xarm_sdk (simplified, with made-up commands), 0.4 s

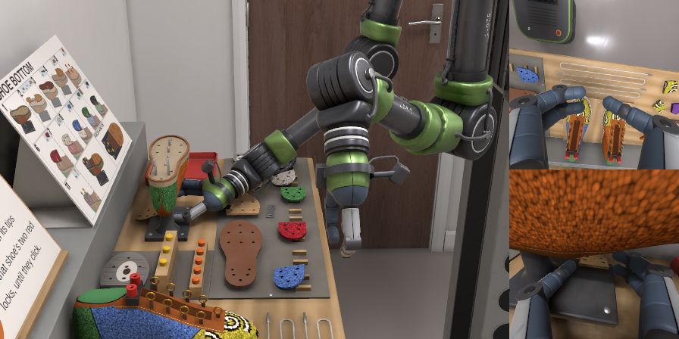R 622 -16 26, 97 8 -22, 12 -97 19, 53, tips 0 -36 146, 12 34 147, -12 35 147. L 301 488 213, 0 0 -100, -3 100 0, 22, tips 0 20 130, 12 -19 131, -12 -19 131. Base. Camera 424 1307 710, 0 -91 -41, -100 1 -1
right.set_servo_cartesian([622.3, -16.2, 26.0, 138.5, -73.1, 47.3])
right.set_gripper_position(358)
right.move_thumb(0.0, -35.6, 145.8)
right.move_index(11.5, 34.4, 146.9)
right.move_middle(-11.5, 34.8, 146.9)
left.set_servo_cartesian([301.1, 488.1, 212.8, -179.7, -0.1, -178.1])
left.set_gripper_position(147)
left.move_thumb(0.0, 19.9, 129.6)
left.move_index(11.5, -19.0, 130.8)
left.move_middle(-11.5, -19.0, 130.8)
base.move(0.0, 0.0, 0.0)

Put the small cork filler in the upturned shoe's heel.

right.set_servo_cartesian([635.5, -14.8, 23.3, 139.5, -73.0, 46.5])
right.set_gripper_position(357)
right.move_index(11.5, 34.6, 146.9)
right.move_middle(-11.5, 34.9, 146.8)
left.set_servo_cartesian([301.0, 488.0, 213.0, -179.7, -0.1, -178.1])
left.set_gripper_position(150)
left.move_thumb(0.0, 20.5, 129.6)
left.move_index(11.5, -19.5, 131.0)
left.move_middle(-11.5, -19.5, 131.0)
